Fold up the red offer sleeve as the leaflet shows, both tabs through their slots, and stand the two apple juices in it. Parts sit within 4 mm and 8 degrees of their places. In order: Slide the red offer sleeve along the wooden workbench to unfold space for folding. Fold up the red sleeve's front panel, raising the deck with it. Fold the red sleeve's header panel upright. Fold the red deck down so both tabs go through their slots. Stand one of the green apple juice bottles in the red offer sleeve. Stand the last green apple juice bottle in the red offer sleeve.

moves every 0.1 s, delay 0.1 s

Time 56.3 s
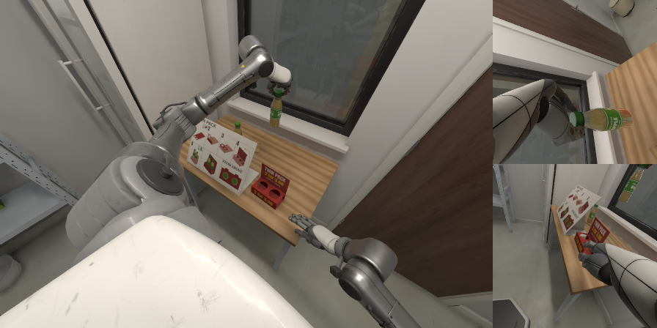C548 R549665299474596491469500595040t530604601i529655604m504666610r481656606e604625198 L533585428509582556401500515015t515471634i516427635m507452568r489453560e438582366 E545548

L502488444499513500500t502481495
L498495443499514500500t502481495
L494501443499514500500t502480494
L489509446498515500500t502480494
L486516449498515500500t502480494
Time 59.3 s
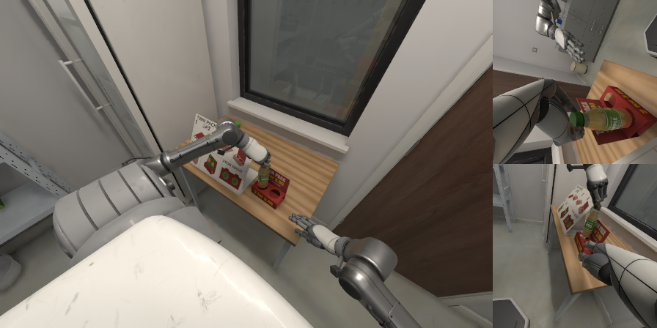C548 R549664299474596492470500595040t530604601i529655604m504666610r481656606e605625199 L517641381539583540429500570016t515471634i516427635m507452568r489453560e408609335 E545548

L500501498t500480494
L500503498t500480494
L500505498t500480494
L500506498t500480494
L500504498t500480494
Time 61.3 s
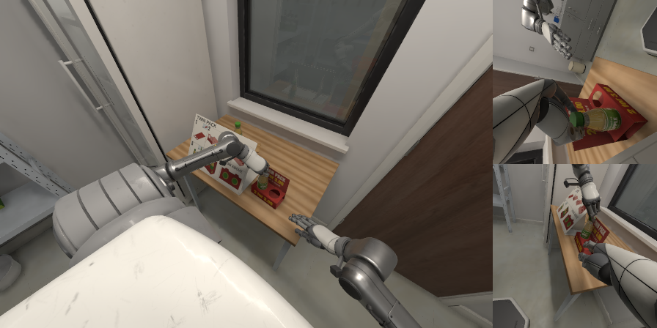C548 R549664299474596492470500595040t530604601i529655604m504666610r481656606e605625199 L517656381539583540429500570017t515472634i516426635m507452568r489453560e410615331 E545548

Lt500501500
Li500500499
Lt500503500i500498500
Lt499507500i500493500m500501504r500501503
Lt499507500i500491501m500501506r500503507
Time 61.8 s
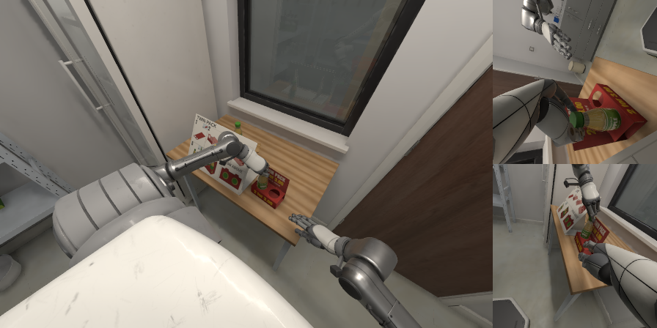C548 R549664299474596492470500595040t530604601i529655604m504666610r481656606e605625199 L517656381539583540429500570023t514476634i516422635m507452569r489453561e410615331 E545548

Lm500500506r500503507
Li500499500m500500507r500502507
Lm500500506
Lr500500503
Lm500500502
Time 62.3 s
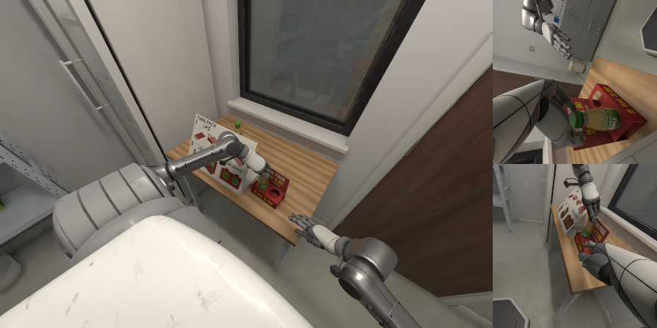C548 R549664299474596492470500595040t530604601i529655604m504666610r481656606e605625199 L517656381539583540429500570030t513481634i516417635m507453579r489456571e410615331 E545548

hold
hold
L501484500t500501500i500499500e502498504
L501470502500499500500
L500465508500494500500
L500469513499488500500
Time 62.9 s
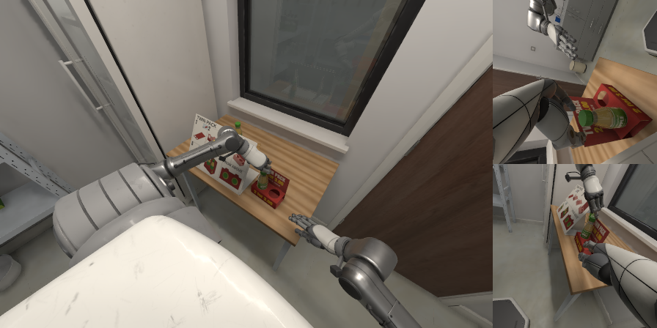C548 R549664299474596492469500595040t530604601i529655604m504666610r481656606e605625199 L517647383538583541426500567031t513481634i516416635m507453580r489456571e409612333 E545548

L499473519499484500500
L497477525500482500500
L495478532500481500500
L494479537500481500500e513502509
L492482542500481500500e515501511
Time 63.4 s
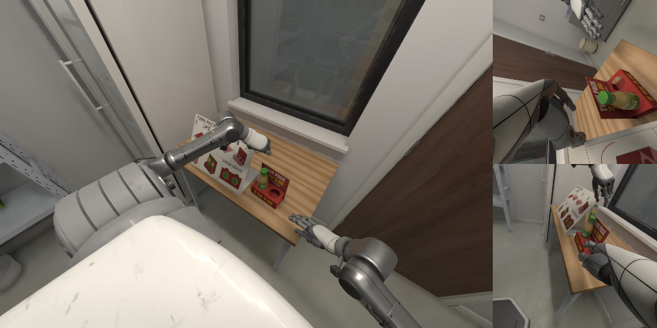C548 R549664299474596492470500595040t530604601i529655604m504666610r481656606e605625199 L515635399523584549408501540030t513481634i516416635m507453580r489456571e413611337 E545548

L490483546500482500500t500501500e516498513
L488486548500482500500
L487488549500483500500t500501500
L487490549500483500500
L487491549500483500500
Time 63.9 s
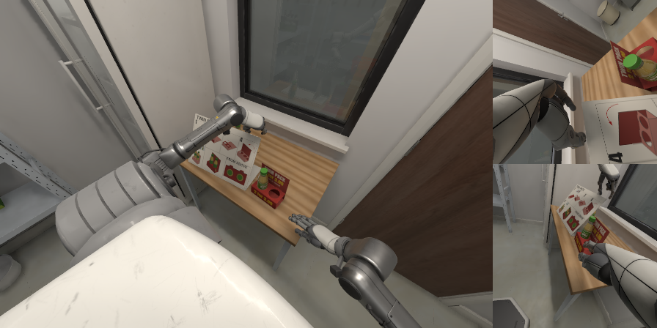C548 R549664299474596492470500595040t530604601i529655604m504666610r481656606e605625199 L508628425506585552400502509031t513482634i516416635m507453580r489456571e421609345 E545548

L486493549500482500500
L486494548500482501500
L486496546500482501500e527496515
L486498543501481500500
L487502537501481500500
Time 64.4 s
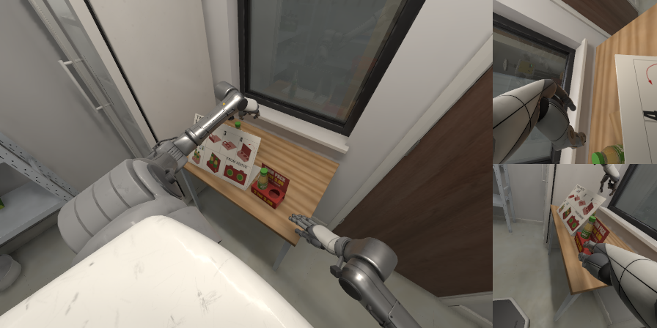C548 R549664299474596492470500595040t530604601i529655604m504666610r481656606e605625198 L500626451489586549403502475031t513482634i516416635m507453580r489456571e433605353 E545548

L489504532500481501500
L490506526500481501500
L491508520500482501500
L493510514501482501500
L494511510501483501500
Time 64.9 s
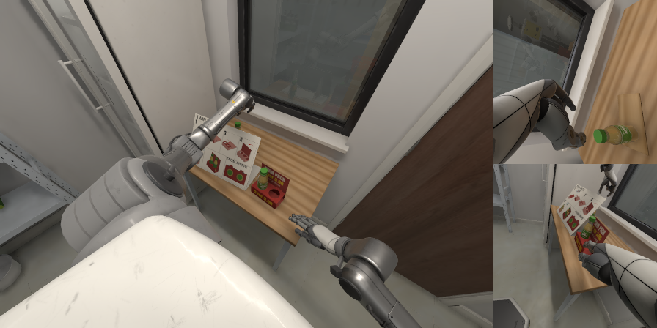C548 R549664299474596492470500595040t530604601i529655604m504666610r481656606e605625198 L493630465473587541417501444031t513482634i516416635m507453580r489456571e445604357 E545548

L495513507500487501500
L495514505500491501500
L497509501501495500500
hold
hold
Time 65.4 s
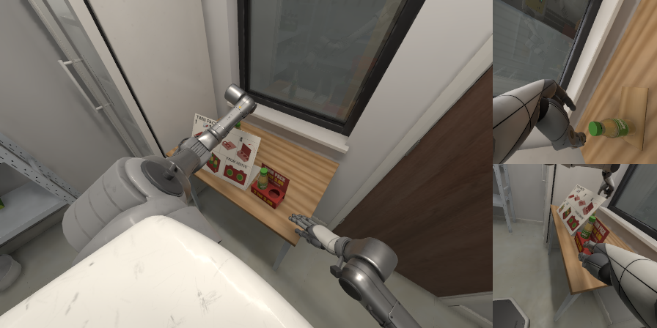C548 R549664299474596492470500595040t530604601i529655604m504666610r481656606e604625198 L491636467467587537426500432031t513482634i516416635m507453580r489456571e450606356 E545548

hold
L498510502t500499500i500501500
L495521506t500498500i501502500
L493527507t500491499i501509499m500500498r500500498
L492527507t500499500i500502500m500500501r500500501
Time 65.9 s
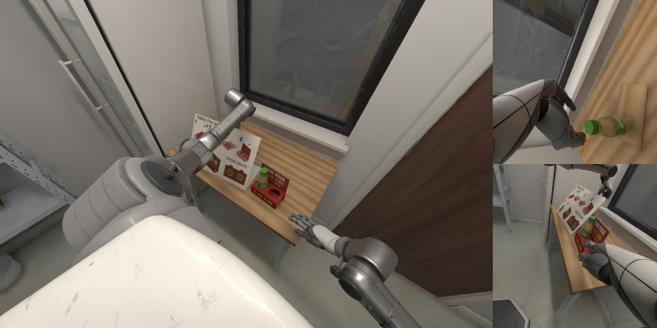C548 R549664299474596492470500595040t530604601i529655604m504666610r481656606e604625198 L489644470467587537426500432027t514479634i517420635m507453579r489456571e452606356 E545548

L493524506t500494500i500506500m500501500r500500499
L494519505t499503501i499497501m500500501r500500501
L495513504
L495510503i500496500
L496505501
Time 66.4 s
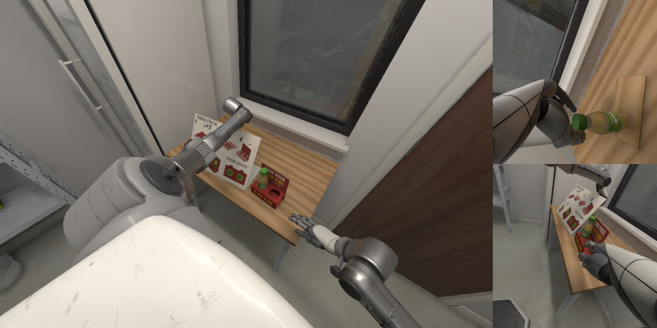C548 R549664299474596492470500595040t530604601i529655604m504666610r481656606e604625198 L486654474467587537426500432027t514479634i516419635m507453580r489456571e455606357 E545548

hold
L500498498
Lt501496500i500501500
Lt501493500i500504500
hold
Lt501495500i500504500
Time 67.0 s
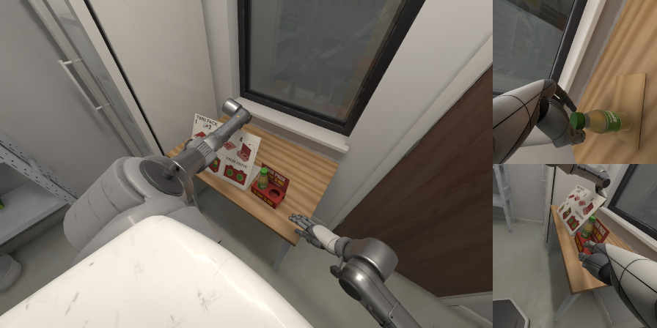C548 R549664299474596492470500595040t530604601i529655604m504666610r481656606e605625198 L486655474467587537426500432022t514475634i516421635m507453580r489456571e455606357 E545548

Lt500500499i500504500
Li500504500
Lt500501500i500504500
Lt500501500i500504500
Li500504500
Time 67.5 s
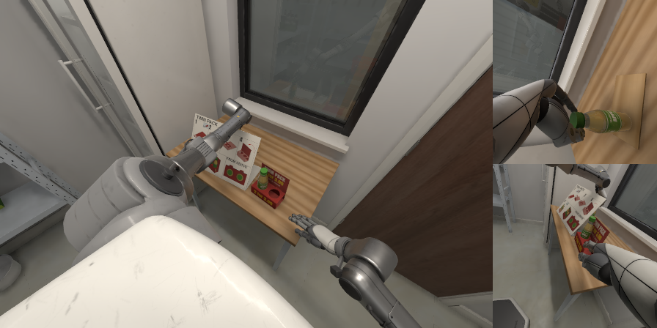C548 R549664299474596492470500595040t530604601i529655604m504666610r481656606e605625198 L486655474467587537426500432019t514475634i517427635m507453580r489456571e455606357 E545548

Lt500497499i500503499
Lt501488498i501509498m500500498r500500498
Lt502480495i502517495m500500496r500500497
Lt502478495i503520494r500500497
Lt502479494m500500497r500500497
Lt502479494i503520493m500500497r500500497
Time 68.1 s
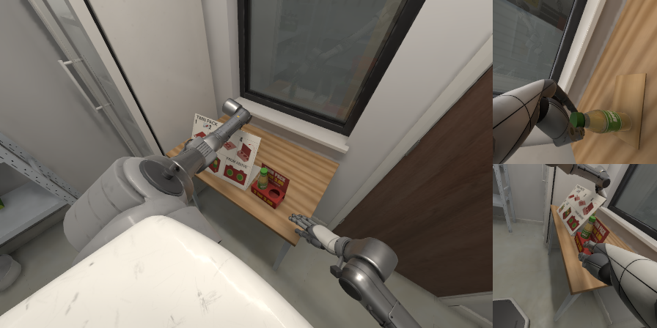C548 R549664299474596492470500595040t530604601i529655604m504666610r481656606e605625198 L486655474467587537426500432015t515472634i517428635m507453576r489456567e455606357 E545548

Lt502479494m500500497r500500497
Lt502480494m500500497r500499497
L500496498t502479494m500500497r500499497
L500489498t501479494i503520494m500500497r500499497
L501479499t501479494m500500497
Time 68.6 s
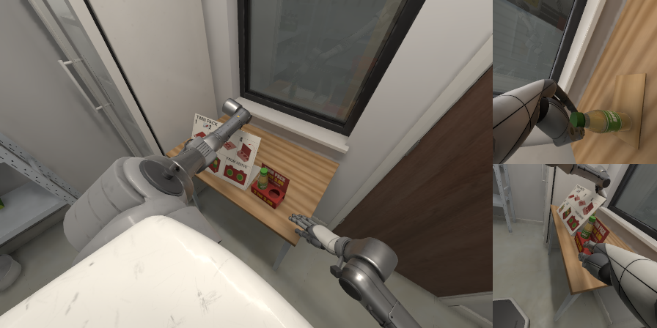C548 R549664299474596491470500595040t530604601i529655604m504666610r481656606e605625198 L486654474467587537426500432015t515472634i517429635m507453571r489455562e455606357 E545548

L503468498t502479494m500499497r500499498
L506461496500501501500t502479494
L510458493500506501500t502479494r500499499
L513456491500511500500t502479494
L516457487500515499500t502479494
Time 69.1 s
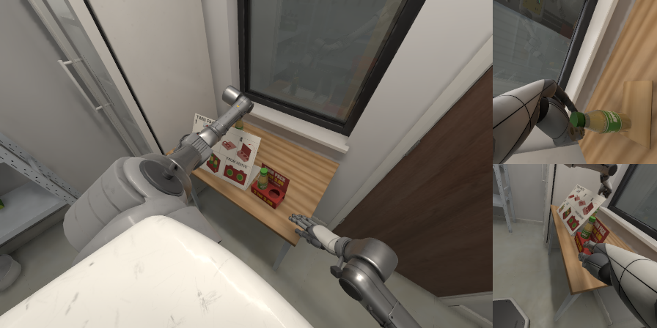C548 R549664299474596492470500595040t530604601i529655604m504666610r481656606e604625198 L490635472469586540421500439016t515472634i517428635m507452568r489454560e450602359 E545548

L519457482500517500500t501479494
L522457476499519500500t501479494
L524457471499519499500t501479494
L525460467499518499500t501479494
L525464464499517500500t501479494
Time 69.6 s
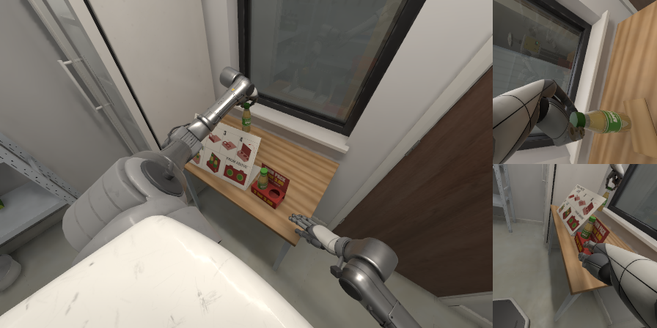C548 R549664299474596491469500595040t530604601i529655604m504666610r481656606e605625198 L502615460484586548406500467016t515472634i517428635m507452568r489454560e442597360 E545548

L524466461500516500500t501479494
L524469459499515499500t501479494e497498500
L523471457499515499500t501479494
L523473455499515500500t501479494
L521476453499515500500t501479494
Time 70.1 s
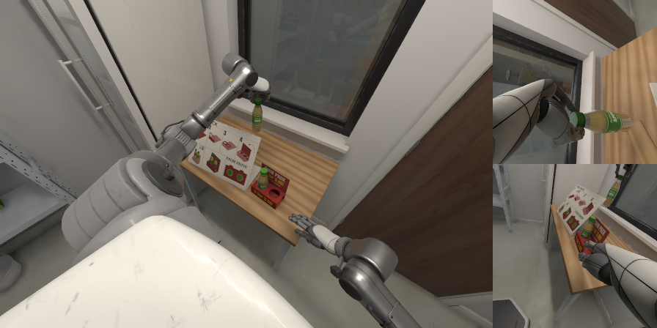C548 R549664299474596491469500595040t530604601i529655604m504666610r481656606e605625198 L515600439497586551400500494016t515472634i517428635m507452568r489454560e438596360 E545548

L520478452499515500500t501479494
L519481451499515500500t501479494
L519483450499515499500t501479494
L518485448499516499500t501479494e502503499
L516488447499516500500t501479494e503504498
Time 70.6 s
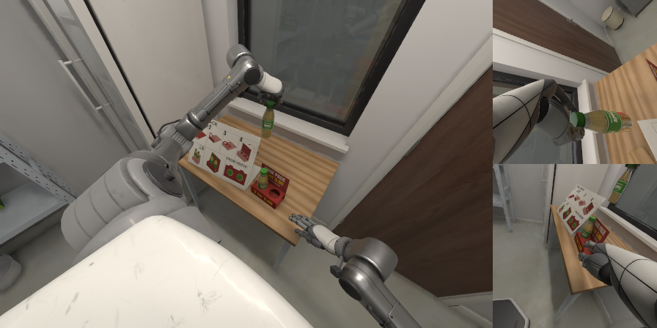C548 R549664299474596491469500595040t530604601i529655604m504666610r481656606e605625198 L525591414511586550402500522016t515472634i517428635m507452568r489454560e436596360 E545548

L515492446499517500500t501479494e502505498
L513497446499517500500t501479494
L510503446498518500500t501479494
L508508448498519500500t501479494
L505515452499519499500t501479494
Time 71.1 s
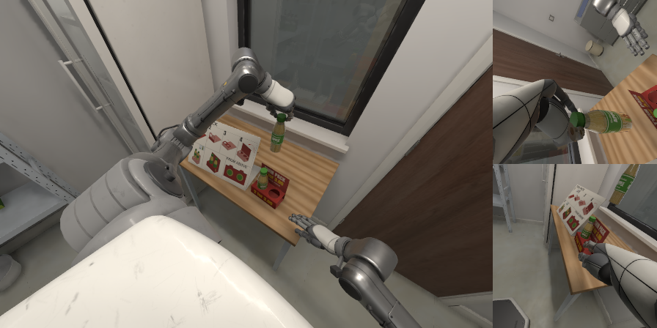C548 R549664299474596492470500595040t530604601i529655604m504666610r481656606e604625199 L532591387525586544414499551016t515472634i517428635m507452568r489454560e434599357 E545548

L502522456499519499500t501479494
L499530463499520500500t501479494e494519484
L498536470499519500500t501479494
L496544477499519500500t501479494
L496547483499517500500t501479494
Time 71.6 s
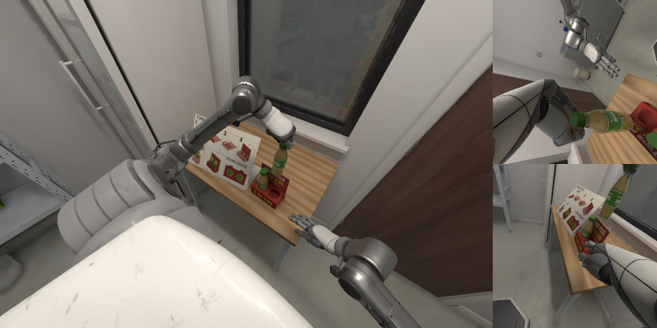C548 R549665299474596492469500595040t530604601i529655604m504666610r481656606e604625199 L532610369539586532437500577016t515472634i517428635m507452568r489454560e429609349 E545548

L496547490499510500500t501479494
L498544494t501479494e496520480
L499538497t501479494e499519482
L500532498t501479494
L501525499501500500500t501479494
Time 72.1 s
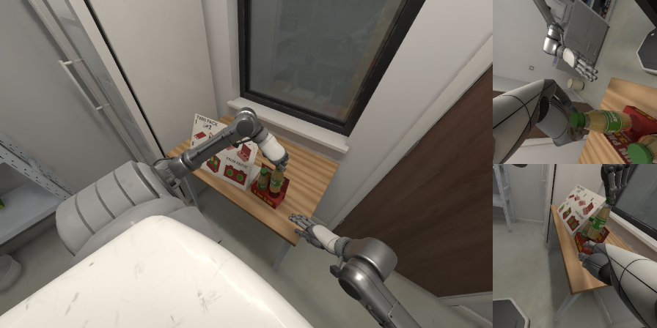C548 R549664299474596492470500595040t530604601i529655604m504666610r481656606e605625199 L531633367542587528444501583016t515472634i517428635m507452568r489454560e426618339 E545548

L501519500t501479494
L500509500t501479494
Lt501479494
Lt501479494
Lt501479494
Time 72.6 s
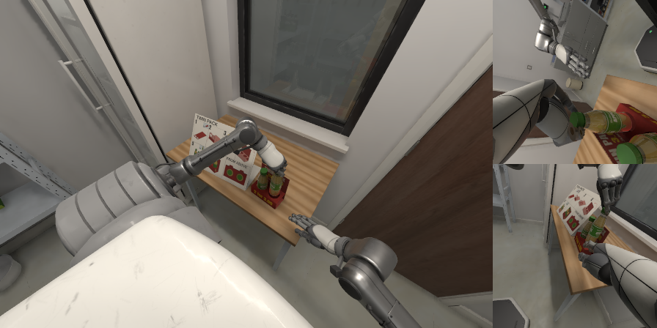C548 R549664299474596492470500595040t530604601i529655604m504666610r481656606e604625199 L531638367542586528444500583016t515472634i517428635m507452568r489454560e426620337 E545548

L500498498t501479494
L500500498t501479494
L500501499t501479494
L500501499t501480494
L500501499t501480494
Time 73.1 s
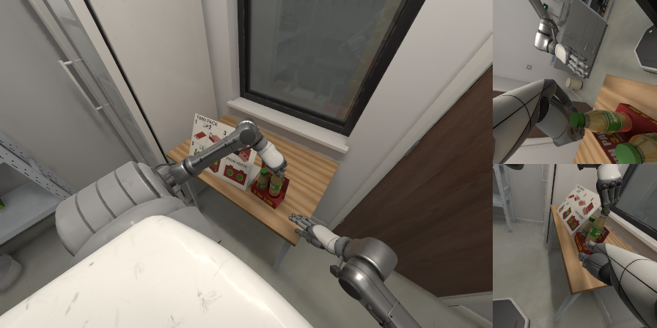C548 R549664299474596492470500595040t530604601i529655604m504666610r481656606e604625199 L531640368542587528444500583016t515472634i517428635m507452568r489454560e426620337 E545548

L500501499t501479494
L500501499t501480494
L500502499t501480494i503521493
L499504499t501480494
L499506498t501480494
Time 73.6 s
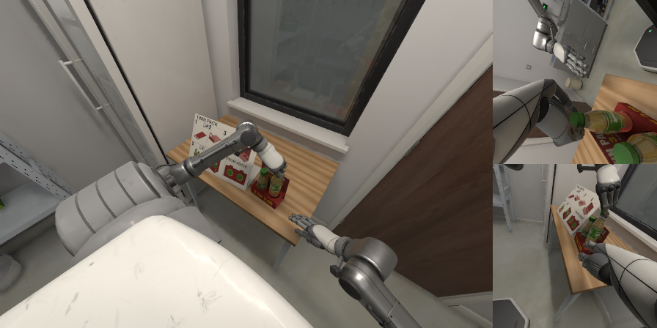C548 R549664299474596492470500595040t530604601i529655604m504666610r481656606e604625199 L531642368542587528444500583016t515472634i517428635m507452568r489454560e426620336 E545548

L500506498t501480494
Lt501480494
L500499499t501480494
Lt501480494
Lt501480494
L499499498t501480494
L499505498t501480494
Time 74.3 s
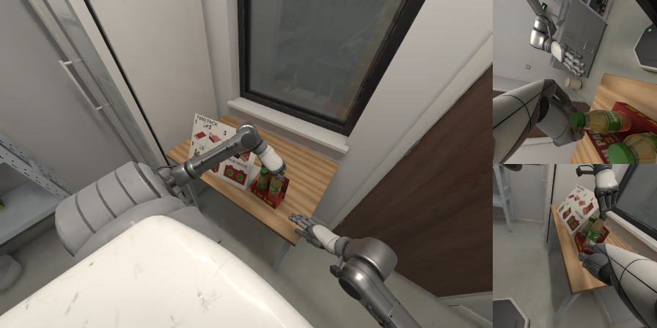C548 R549664299474596492470500595040t530604601i529655604m504666610r481656606e604625199 L531644368542586528444500583016t515472634i517428635m507452568r489454560e426621335 E545548

L500511498t501480494
L500515498t501480494
L500516498t501480494
L499514498t501480494e504506494
L499511498t501480494
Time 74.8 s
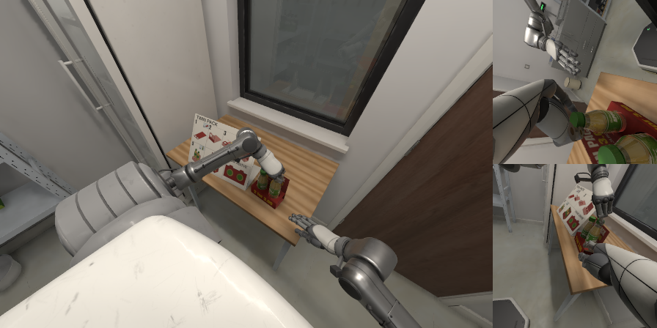C548 R549664299474596492470500595040t530604601i529655604m504666610r481656606e604625199 L532652368542587528444500583016t515472634i517428635m507452568r489454560e426624332 E545548

L499507498t501480494
L500505499t501485496i502516495
Lt500495499i500505499
L500499498t500501500i500499500
L500499498
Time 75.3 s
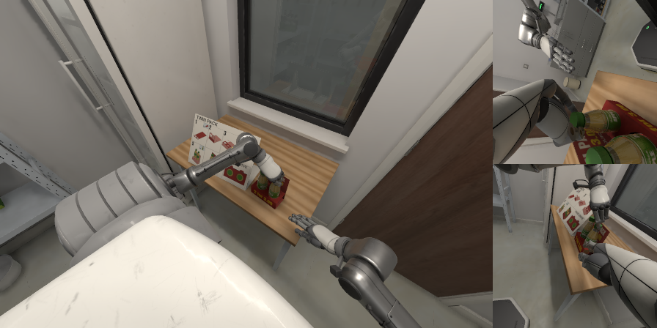C548 R549664299474596492470500595040t530604601i529655604m504666610r481656606e604625199 L531656368542586528444500583017t515473634i517428635m507452568r489454560e427625331 E545548

Li500499500
Lt500501500
Lt499503500i500497500
Lt499507500i500493500m500501503r500501503
Lt499507500i500492500m500501507r500501506
Lt499504500m500502508r500501506
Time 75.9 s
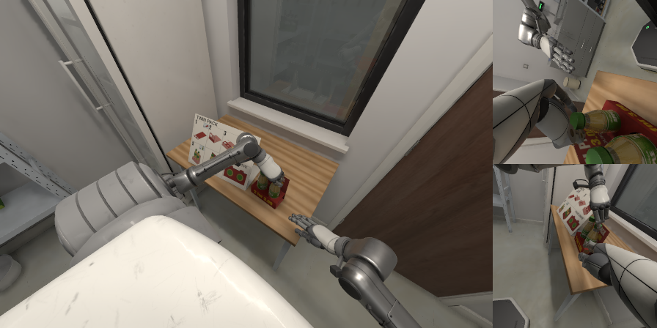C548 R549664299474596492470500595040t530604601i529655604m504666610r481656606e604625199 L531656368542586528444500583028t514480634i517420636m507453571r489455563e427625331 E545548

Lm499500507r500501506
Li499500500m499500505r500501505
Li499500500
Lm500500502
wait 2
L496485496t499503500i500496500
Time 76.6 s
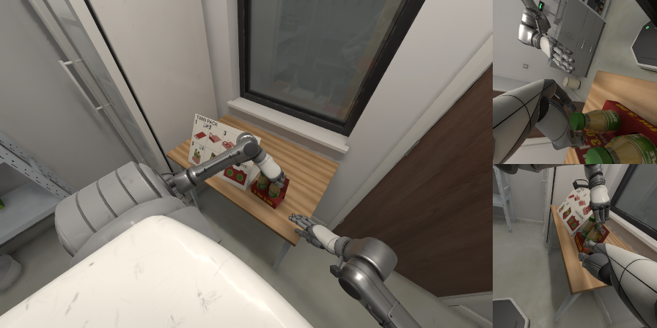C548 R549664299474596492470500595040t530604601i529655604m504666610r481656606e605625199 L531656368542586528444500583030t513481634i516418636m507453580r489456571e427625331 E545548

L491471492t499506500i500493500
L487461490t499508500i500492500
L486457489e489488508
L486456489e490487509
L487459490e491487510
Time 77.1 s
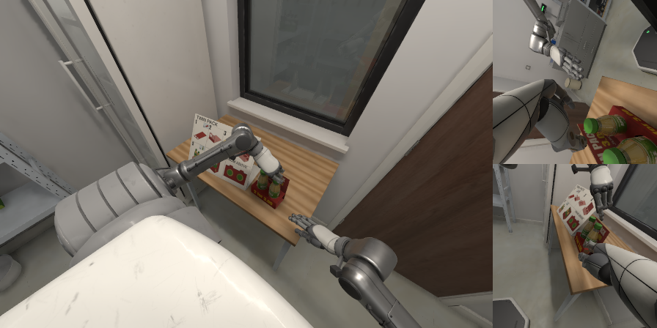C548 R549664299474596492469500595040t530604601i529655604m504666610r481656606e605625199 L526639364542586529444500583042t512489634i516409636m507453580r489456571e420619334 E545548

L490465492e493487510
L492473493e496490508
L496484495
hold
hold
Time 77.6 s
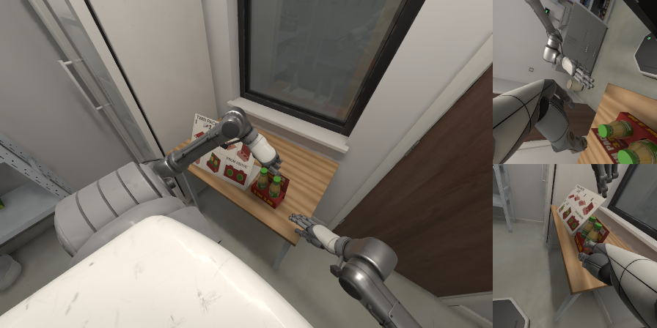C548 R549664299474596492470500595040t530604601i529655604m504666610r481656606e605625199 L522625361542586528444500583042t512490634i516409636m507453580r489456571e417615337 E545548

hold
hold
hold
hold
hold
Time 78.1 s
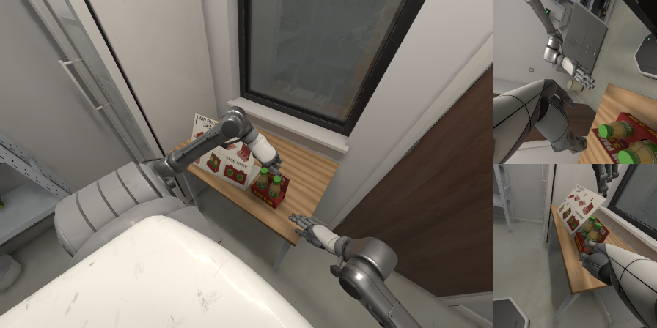C548 R549664299474596492470500595040t530604601i529655604m504666610r481656606e605625199 L522625361542586528444500583042t512490634i516409636m507453580r489456571e417615337 E545548

hold
hold
hold
hold
hold
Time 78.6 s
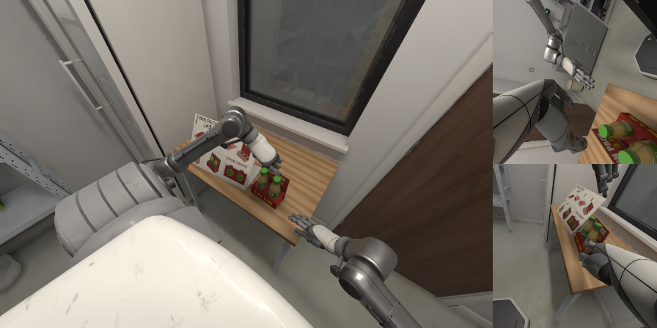C548 R549664299474596492470500595040t530604601i529655604m504666610r481656606e605625199 L522625361542586528444500583042t512490634i516409636m507453580r489456571e417615337 E545548

done
